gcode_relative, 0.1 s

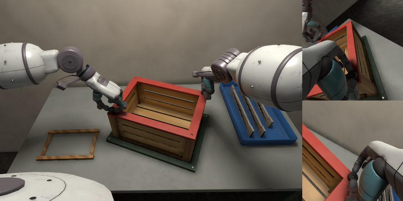R 841 -157 188, -1 1 -100, 96 28 0, 10, tips 23 36 133, 27 77 135, 9 55 78. L 620 178 185, 0 0 -100, -20 98 0, 10, tips 24 -36 133, 27 -78 135, 9 -56 79. Base. Camera 191 -175 764, 65 27 -71, 36 -93 -3

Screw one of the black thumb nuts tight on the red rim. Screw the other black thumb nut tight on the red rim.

T1 G91 G1 X-0.4 Y-0.3 Z0.0 A-0.1 B0.2 C-6.4 S0.0
T2 G91 G1 X0.0 Y-0.3 Z-0.1 A-0.1 B-0.2 C-6.4 S0.0
